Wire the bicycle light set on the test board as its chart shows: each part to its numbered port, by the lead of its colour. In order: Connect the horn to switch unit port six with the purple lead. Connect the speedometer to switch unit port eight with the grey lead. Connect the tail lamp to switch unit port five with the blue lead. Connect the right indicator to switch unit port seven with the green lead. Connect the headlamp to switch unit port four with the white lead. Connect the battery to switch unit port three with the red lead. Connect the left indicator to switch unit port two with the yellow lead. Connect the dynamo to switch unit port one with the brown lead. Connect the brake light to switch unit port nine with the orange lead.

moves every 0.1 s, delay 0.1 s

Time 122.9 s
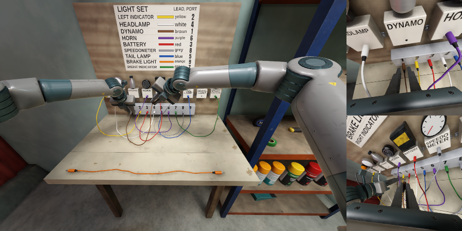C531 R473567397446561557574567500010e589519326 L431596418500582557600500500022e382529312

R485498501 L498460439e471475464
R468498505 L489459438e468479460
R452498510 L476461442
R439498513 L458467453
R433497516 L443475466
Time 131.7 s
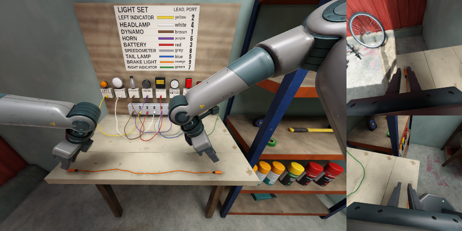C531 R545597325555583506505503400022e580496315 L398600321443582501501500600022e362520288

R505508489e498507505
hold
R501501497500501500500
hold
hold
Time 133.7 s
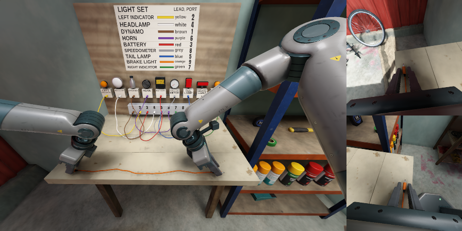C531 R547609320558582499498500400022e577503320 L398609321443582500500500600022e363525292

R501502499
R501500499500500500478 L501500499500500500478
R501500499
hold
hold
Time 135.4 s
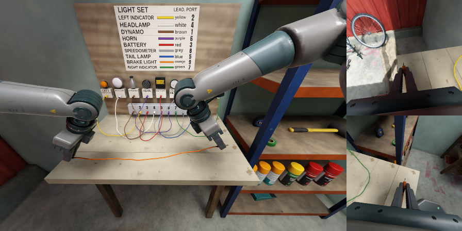C531 R551582333557582509519498402010e586492310 L402591322443582501502500600010e365515289

R527460551499474497500e533499485 L540493530500516500500
R525461551499474497500e531501486 L548494536500520500500
R523462550499474497500e529502487 L554494539501522500500
R520462549499474498500e528502488 L557494540501522500500
R518462548499474498500 L560494540501522500500
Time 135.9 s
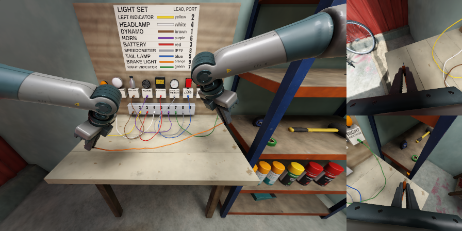C531 R560567353553581527552495415010e600491304 L418588335444582514524501597010e377510298

R516462547499474498500 L562494539500523500500e546492529
R514463545499473498500 L563494538500523499500e546494526
R511463544499473498500 L564494537500523499500e545495524
R510463542499473498500 L566494537501523499500e545498523
R508463541500474498500 L567494536501523499500e546500522
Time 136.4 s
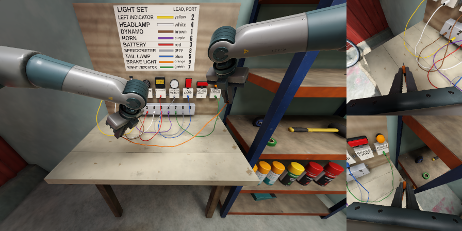C531 R565553371542581542578491439010e609492299 L442586350451582529552501585010e395507310

R507463539500474498500 L569494535501523500500e546501521
R505464537500474498500 L570494534501523500500e546502519
R504464535499474498500 L571494532501523500500e546504518
R503464533499474498500 L572494531501523499500e545505516
R502465530499474498500 L573494529500523499500e545506515
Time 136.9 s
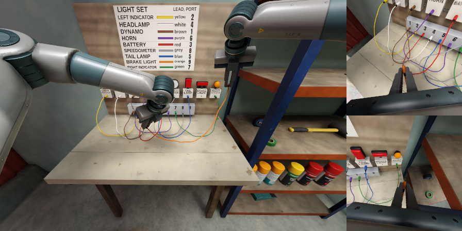C531 R568539387526581552595489470010e614494297 L469585364462582543576501565010e413506318

R501466527500475498500 L574494528500522499500e545507513
R500473520500480498500 L575494526501522499500e545508512
R500481513500486499500 L576493525501523499500e545509510
R499489507500492499500 L576493524501523499500e545510509
L577494522501523499500
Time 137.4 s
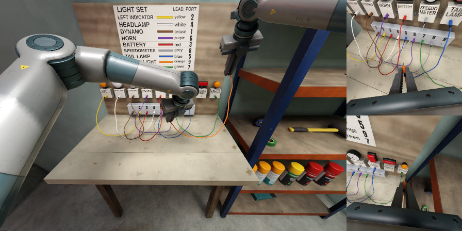C531 R568528396512581557599487498010e616496298 L499583375477582552592501540010e432508323

R499496500 L577494520501523499500
L577494520501523499500
L574500525501522499500
L568506533501520499500
L551516544501515499500
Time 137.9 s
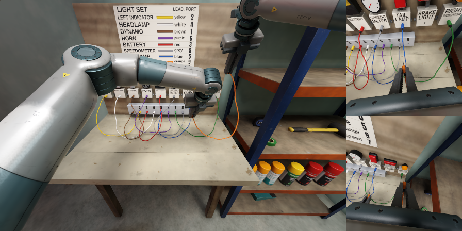C531 R568527397512581557599486500010e615496298 L529582385493583556599501511010e450513325

L532524552
L515530556501505499500
R498499499 L503531555
L491527547
L481521537
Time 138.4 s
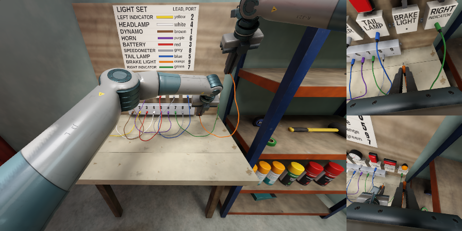C531 R568527397512581557599486500010e615496298 L541592404500583556600500500010e464527328

L472518527
L468516519
L474512512
hold
hold
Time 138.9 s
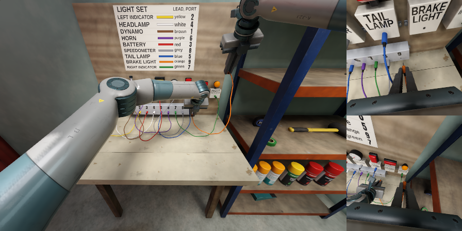C531 R568527397512581557599486500010e615496298 L532599414500582557600500499010e459534331

hold
hold
hold
hold
hold
hold
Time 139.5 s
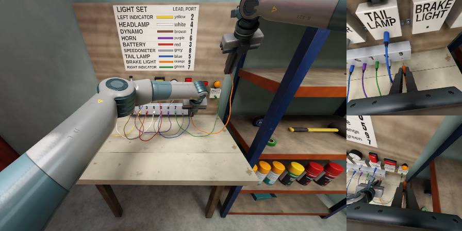C531 R568527397512581557599486500010e615496298 L531599414500582557600500499010e458534331

R497498498 L497499499
hold
hold
hold
hold
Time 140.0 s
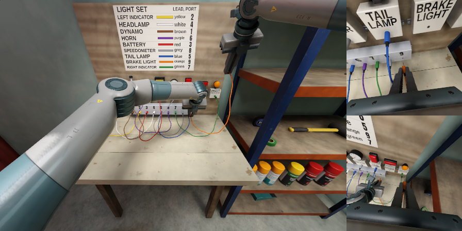C531 R567527396512581557599486500010e615496298 L530599415500582557600500499010e458534331

hold
L499499502
L499499505
L499499510
L499498513
L499498514501500500500
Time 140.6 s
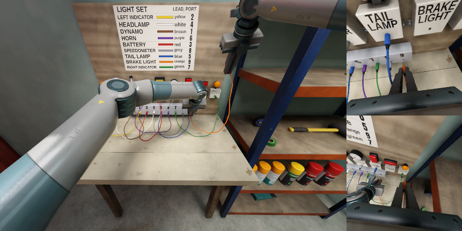C531 R567527396512581557599486500010e615496298 L530600417500582557600500499010e459535331

L499498513
L499498510
hold
hold
hold
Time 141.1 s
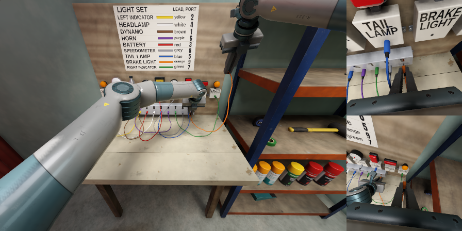C531 R567527396512581557599486500010e615496298 L530599421500582557600500499010e462537332

hold
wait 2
L499499503
L499499507
L499499510
L499499511
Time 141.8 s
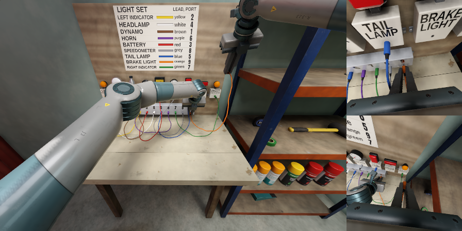C531 R567527396512581557599486500010e615496298 L530599422500582557600500499010e463537332

L498499511
hold
hold
hold
hold
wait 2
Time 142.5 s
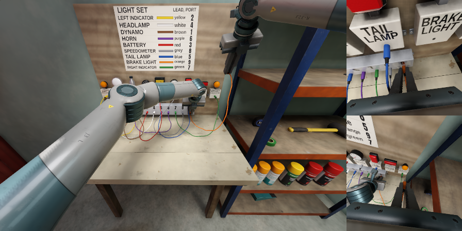C531 R567527397512581557599486500010e615496299 L530599423500583556600501499010e465539332

hold
L499499503
L499499500
L499499498
L499498497
hold
L499498497
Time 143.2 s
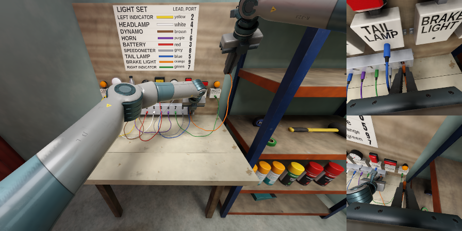C531 R567527397512581557599486500010e615496298 L530599423500582557600500500010e463538331

hold
hold
hold
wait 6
L499498497500500500512
hold
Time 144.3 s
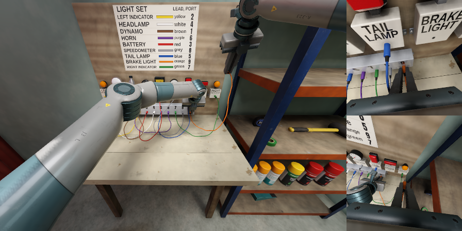C531 R567527396512581557599486500010e615496297 L530599422500582558600500499010e462537331

hold
hold
hold
L499497495
L499493489
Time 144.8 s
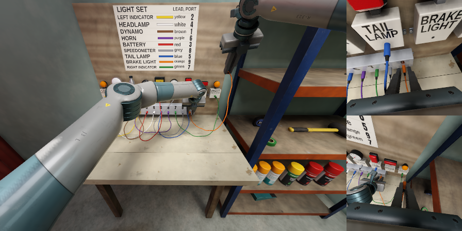C531 R567527396512581557599486500010e615496298 L530599422500582557600500499022e462537331

L498484476
L499474461
R497502499 L498465448
R494508500500500499500 L497461440
R487522503500500497500 L490459438
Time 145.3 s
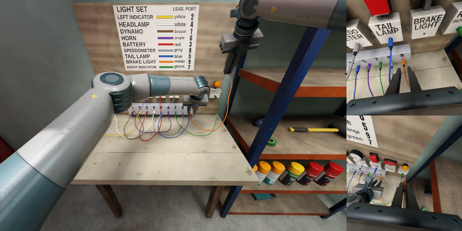C531 R567528396512581557599486500010e615496298 L530591410500581558600500499022e456530330

R479537506500500496500 L480459439
R472551509500500495500 L463463449
R467559511501500494500e479514526 L446471462e442471488
R466562514500500494500e474516529 L435480477e436480488
R466563518500499494500e469518531 L431487489
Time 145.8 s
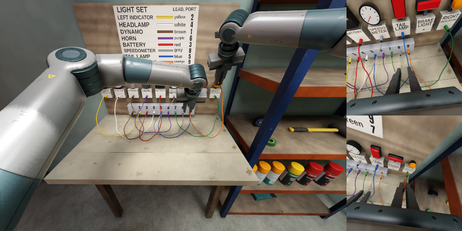C531 R559545400517580557598480499010e611499304 L519577390500581558600500499022e440515326

R470561526500499494500 L438492496
R474557537500499495500 L450495500
R481546540501500496500 L466497500
R488532536 L480498500
R494518524
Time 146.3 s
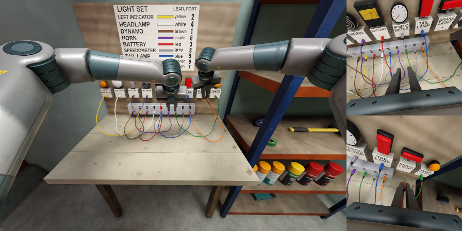C531 R548567412522579557596473500010e598507316 L499575389501582558600500499022e420511322

R498507513
hold
hold
hold
hold
hold
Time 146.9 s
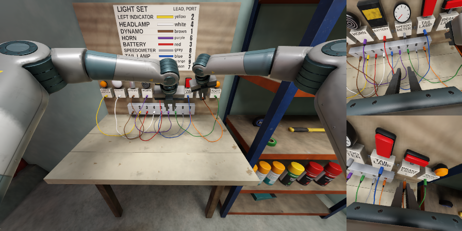C531 R547570417523579557596473499010e594511320 L497575389500582557600500499022e418511321

hold
L501500499
R501498499
hold
hold
R500499499
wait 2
R499499502
R499499506
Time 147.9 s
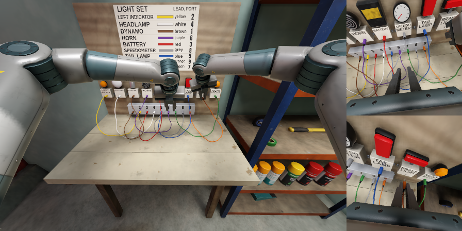C531 R548570417523579557596473499010e594511320 L498575389500582557600500499022e418511321

R499499510
R500499514
R500499514
R500499513
R500499509
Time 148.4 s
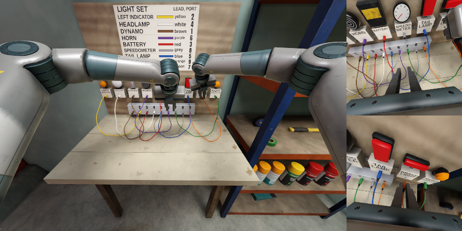C531 R548570422523579557596473499010e592512322 L498575389500582557600500499022e418511321

hold
R499499504 L499499500
hold
hold
hold
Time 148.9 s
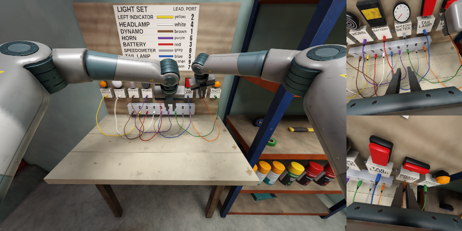C531 R548570424523579557596473499010e590513323 L498575389500582558600500499022e418511322

R500499504 L500499499
R500499507
R500499510
R499499512
hold
hold
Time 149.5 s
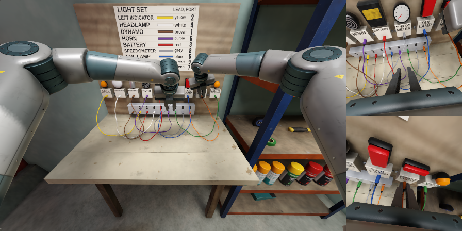C531 R548570426523579556596473499010e588514324 L498575390500582558600500499022e418512322

hold
R500499507
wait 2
R500499504
R499499501
R499499498
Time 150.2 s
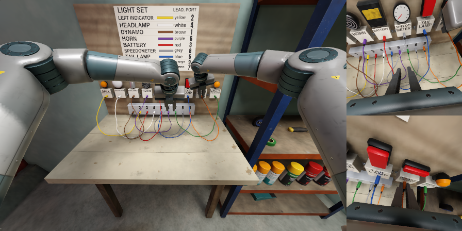C531 R548570426523580555596472499010e587515325 L498575390500582558600500499022e418512322

R499499497
hold
hold
hold
hold
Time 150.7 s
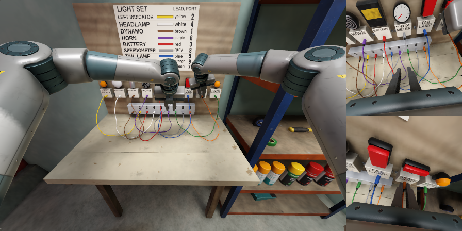C531 R548570425523579557596472499010e589514323 L498575389500582557600500499022e418511321

R499499497500500500512
hold
hold
hold
R500497496 L496498498
